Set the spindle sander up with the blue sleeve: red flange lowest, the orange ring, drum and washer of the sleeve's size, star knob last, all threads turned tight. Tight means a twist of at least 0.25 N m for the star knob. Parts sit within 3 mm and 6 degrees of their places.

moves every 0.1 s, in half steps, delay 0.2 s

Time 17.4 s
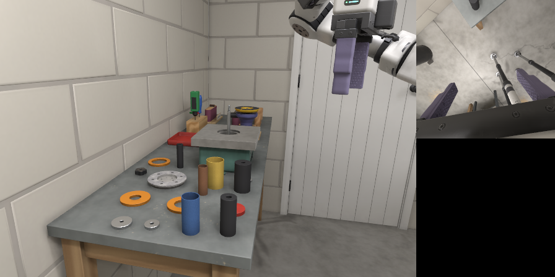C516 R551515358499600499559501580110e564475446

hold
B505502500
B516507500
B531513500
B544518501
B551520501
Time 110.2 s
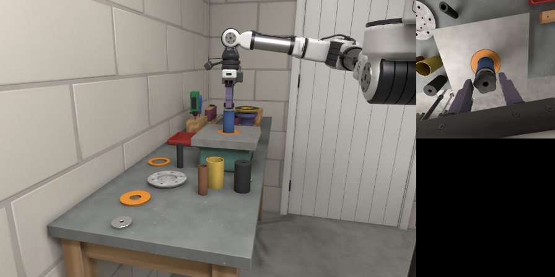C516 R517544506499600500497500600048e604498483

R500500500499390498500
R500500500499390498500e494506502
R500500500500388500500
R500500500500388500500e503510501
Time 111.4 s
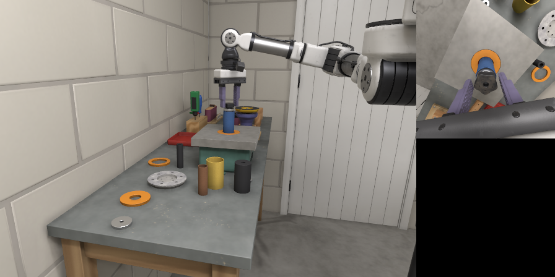C516 R517544505499600500418500442044e603503484

R500500500500500500490
R500500500500500500490
R500500500500500500490
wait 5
R500500500500546500500
R500500500500590500500e504492499
R500500500500612500500
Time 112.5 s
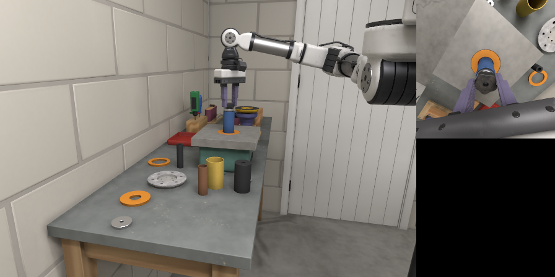C516 R517544505499600500418500442036e603504484

R500500500500612500500e506490498
R500500500500614500500
R500500500500614500500e506490498
R500500500500614500500
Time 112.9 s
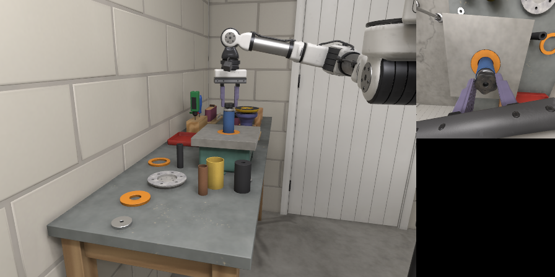C516 R516544505499600500401499515036e603502484

R502500499500614500500e501484497
R502500499500614500500
R502500499500614500500
R502500499500614500500e506490498
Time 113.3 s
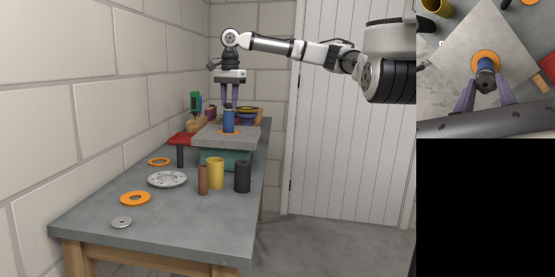C516 R516544505499600500442499581036e604500483

R502500499500614500500
R502500499500614500500e503484497
R502500499500616500500
R502500499500616500500e503484497
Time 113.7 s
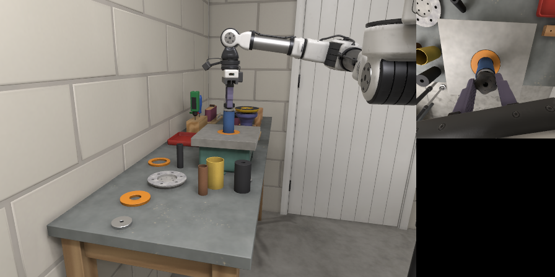C516 R516544506499600500517500599036e604498483

R502500499500614500500
R502500499500614500500e505484496
R501500497500614500500
R501500497500614500500e502480495
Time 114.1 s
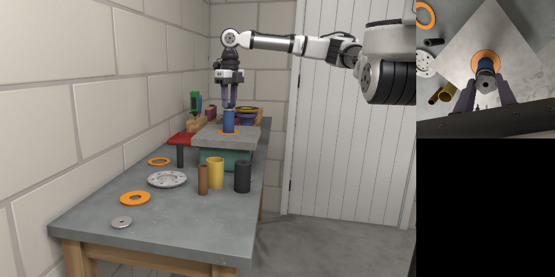C516 R516544506499600501588500548036e604495483

R501498497500614500500
R501498497500614500500e502478495
R501498497500608500500
R499498498501574502500
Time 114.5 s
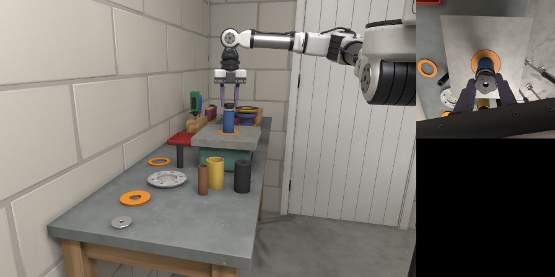C516 R516544506499600501598501481036e604491482

R501498502500534500490
R503500501500508500490
R503500501500502500490
hold
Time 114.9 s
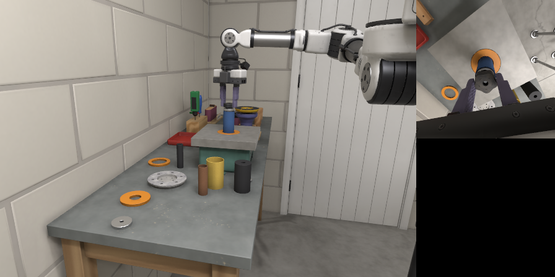C516 R516544505499600501582501443037e604490482

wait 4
R503500501500502500510
hold
hold
hold
